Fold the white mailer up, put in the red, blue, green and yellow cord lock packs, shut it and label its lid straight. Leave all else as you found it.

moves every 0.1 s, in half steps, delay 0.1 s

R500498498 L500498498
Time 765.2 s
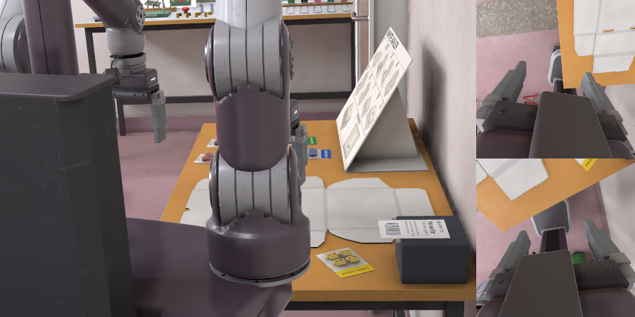C519 R507614547501600500592499462094e501511494 L445609606500600501592501462094e425519549

R500494498 L500494498
R498482498e500484500 L500482498e500484500
R498466498e500466502 L498466498e500466500
R500454498e500456500 L498452498e500454500
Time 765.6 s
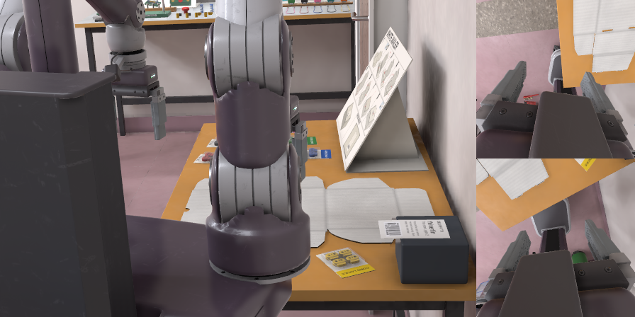C519 R507611547501600499592499462094e501510494 L445607606500600501592501462094e425518549

R500446498e499454494 L498444498e498454498
R500448498e499456496 L500448498e500456498
R498454498e500456500 L500454498e500458500
R500456498e500458502 L500456498e500458500
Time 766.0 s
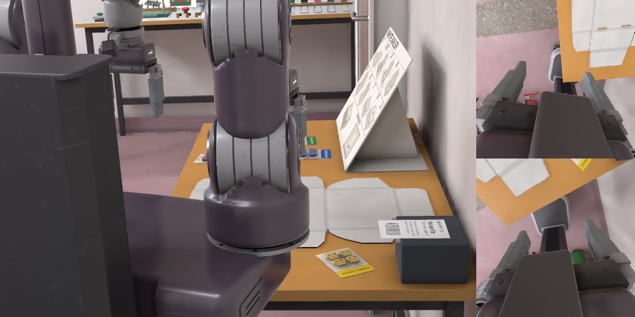C519 R507600547501600500592499462094e501500493 L445596606500600501592501462094e425508548

R500458498e500458500 L500458498e500458500
R498458498e500458500 L498458498e500458500
R498460498e500458502 L499460496e500458500
R500468498e501460508 L499466496e501460504
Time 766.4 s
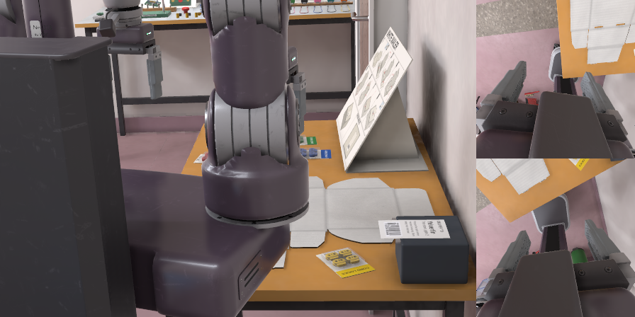C519 R507591547501600500592499462094e501491493 L445587606500600501592501462094e425499548

R500482498e501474508 L500482498e501474504
hold
hold
hold
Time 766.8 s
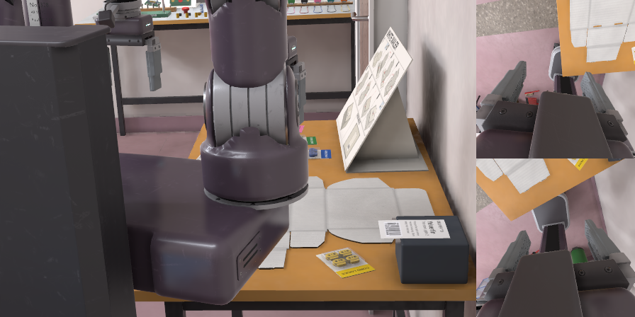C519 R507589547501600499592499462094e502486495 L445584606500600500592501462094e425494549

hold
hold
B500503497
B499509490
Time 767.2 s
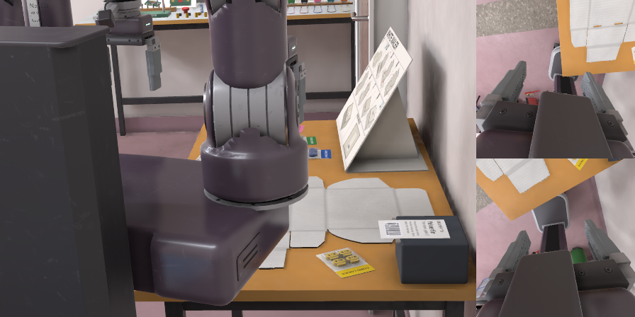C519 R507588547501600500592499462094e501486494 L445584606500600501592501462094e425494549

B498518480
L494498499 B498526471
B497535462
B497542453
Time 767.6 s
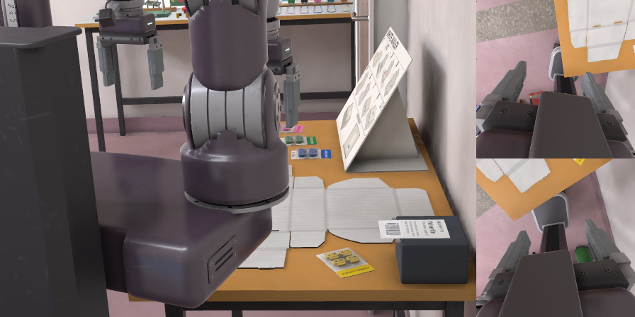C519 R504588546500600500590499456094e496486494 L446584608499600501590501456094e423494552

B497549445
B497555439
B497561433
B497565428
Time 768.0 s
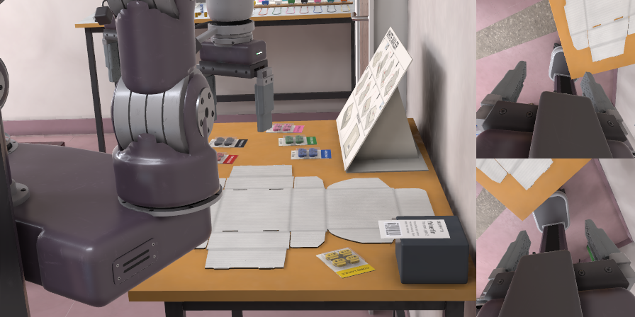C519 R493588544500600499581499441094e478486494 L447584615500600501581501441094e415494563

B497568424
B497571422
B497572420
B497572420
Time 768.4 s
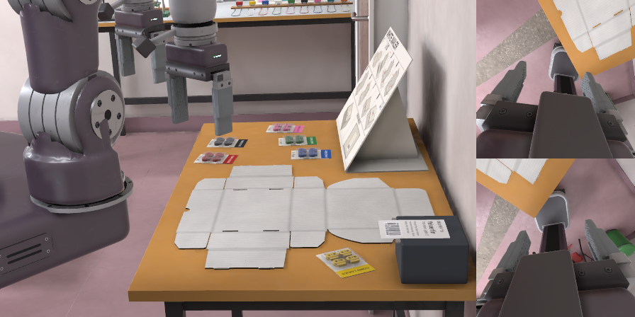C519 R477588544500600499563499423094e448486500 L450584625500600501563501423094e406494584

B497571421
B497569423
B497566427
B497562432
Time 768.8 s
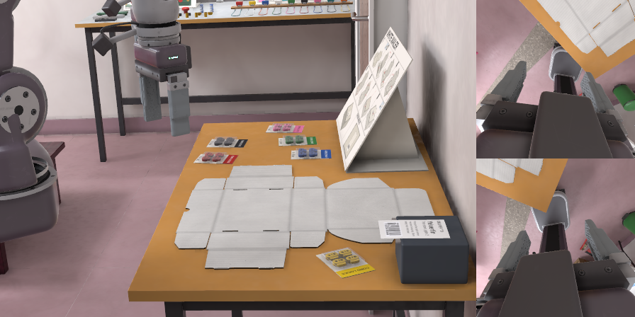C519 R464588548500600499544499410094e425486511 L456584632500600501544501410094e404494602

B497557437
B497551443
B497544451
B497537459
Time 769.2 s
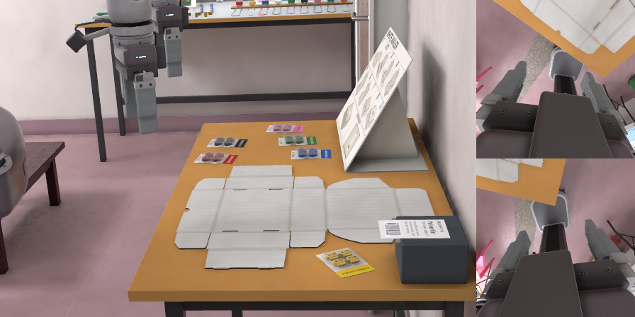C519 R455588553500600499528499404094e410486523 L461584638500600500528500404094e405494616

B498529468
B498520477
B499512487
B500506495
